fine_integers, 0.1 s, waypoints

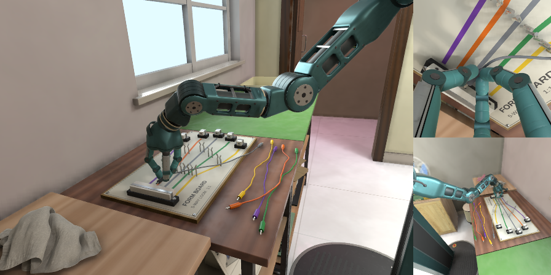R 495 436 49, 13 3 -99, -94 -32 -14, 2, tips 0 -15 152, 5 3 151, -7 4 150. Base. Camera 11 852 400, 58 -73 -37, -80 -60 -7
49511,43625,4907,-24675,17700,-1408,188,0,-1453,15181,452,261,15104,-691,399,14995,0,0,0

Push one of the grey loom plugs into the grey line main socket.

49482,43644,4880,-24673,17700,-1405,1431,0,717,13987,-2019,-1122,13113,1509,-801,13294,87,0,-10
